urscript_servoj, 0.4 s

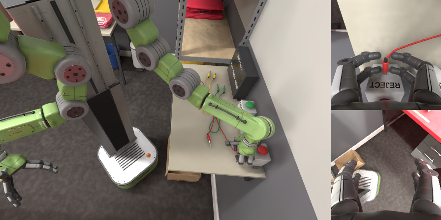R joints 99 -56 66 89 94 -144 51, 193 -391 89, 59 14 -79, 15 -99 -7, 126, tips 18 -74 147, 18 74 147, -18 74 147, -18 -74 147. L joints 13 29 25 38 28 -103 -26, 635 346 33, 9 9 -99, -71 70 0, 19, tips 18 18 131, 18 -17 131, -18 -17 130, -18 16 131. Torso joints 843. Base. Camera 601 -109 776, -42 39 -82, 65 76 2
servoj([1.7332, -0.9746, 1.1478, 1.5572, 1.6454, -2.5190, 0.8866]) # right
rq_move(0) # right
set_thumb([0.018, -0.074, 0.147]) # right
set_index([0.018, 0.074, 0.147]) # right
set_middle([-0.018, 0.074, 0.147]) # right
set_ring([-0.018, -0.074, 0.147]) # right
servoj([0.2306, 0.5092, 0.4277, 0.6597, 0.4863, -1.7913, -0.4467]) # left
rq_move(217) # left
set_thumb([0.018, 0.018, 0.131]) # left
set_index([0.018, -0.017, 0.131]) # left
set_middle([-0.018, -0.017, 0.130]) # left
set_ring([-0.018, 0.016, 0.131]) # left
set_torso([0.843])
set_base([0.000, 0.000, 0.0000])

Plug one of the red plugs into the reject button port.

servoj([0.2095, 0.4184, 0.4978, 0.7081, 0.5289, -1.8622, -0.4036]) # left
rq_move(239) # left
set_thumb([0.018, 0.011, 0.131]) # left
set_index([0.018, -0.012, 0.131]) # left
set_middle([-0.018, -0.011, 0.130]) # left
set_ring([-0.018, 0.011, 0.130]) # left
set_base([0.000, 0.000, -0.0003])
